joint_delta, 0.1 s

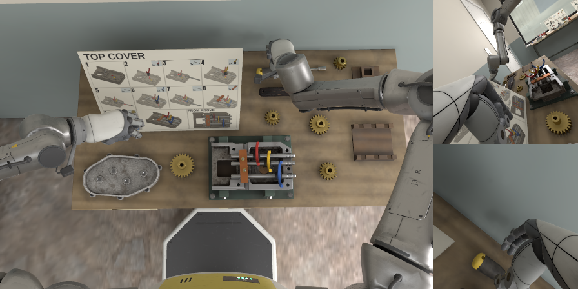R joints 84 46 -123 97 26 -40 113, 702 -176 70, 1 -3 -100, 100 5 0, 46, tips 13 19 134, 26 82 135, 7 81 136, -11 43 71. L joints 61 88 -85 136 116 -12 -42, 459 210 195, 7 -33 -94, -30 89 -34, 0, tips 22 -48 87, 19 -51 134, 6 -47 80, -11 -43 72. Torso joints 816. Base. Camera 273 -6 1051, 18 1 -98, -1 -100 -1

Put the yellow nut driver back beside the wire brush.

R508501495504506502499501t500500500i500500500m500500500r500500499 L501501500501500499501500t500500501i500500500m500500500r500500500 B500500500
